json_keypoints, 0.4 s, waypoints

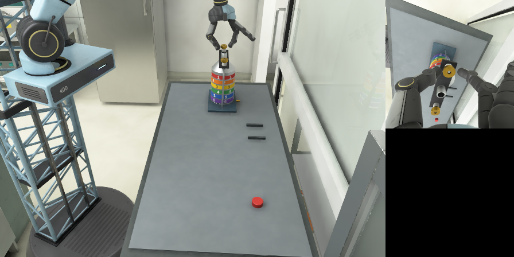R 514 584 262, 11 5 -99, 81 58 12, 36, tips 0 -31 176, 30 124 158, 0 28 178, -30 124 157. Base. Camera 1009 -757 787, -36 74 -57, 90 43 -1
{"arm": {"points": [501.6, 577.6, 380.8, 491.6, 567.9, 258.3, 537.0, 600.5, 264.9], "thumb": [0.0, -31.1, 175.7], "index": [30.3, 124.1, 157.6], "middle": [0.0, 28.5, 178.2], "ring": [-30.3, 124.4, 157.2]}, "base": [0.0, 0.0, 0.000]}

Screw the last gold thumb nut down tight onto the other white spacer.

{"arm": {"points": [510.0, 570.3, 381.3, 506.8, 555.9, 258.9, 520.3, 610.1, 265.1], "thumb": [0.0, -31.3, 175.7], "index": [30.3, 124.8, 157.4], "middle": [0.0, 28.6, 178.1], "ring": [-30.3, 124.5, 157.1]}}
